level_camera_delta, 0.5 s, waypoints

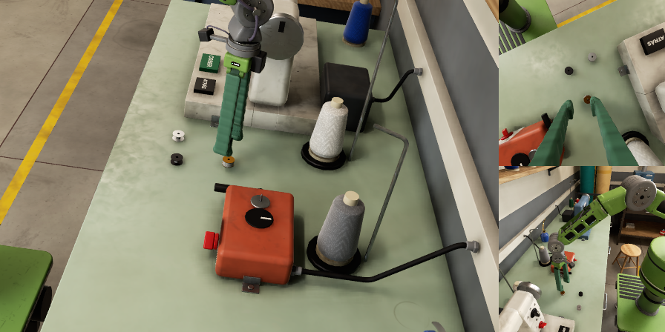R 63 801 1115, -1 100 -1, 33 1 94, 46. Camera 886, 8 61 79, 99 -13 0

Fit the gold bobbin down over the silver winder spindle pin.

R503522505500519498500
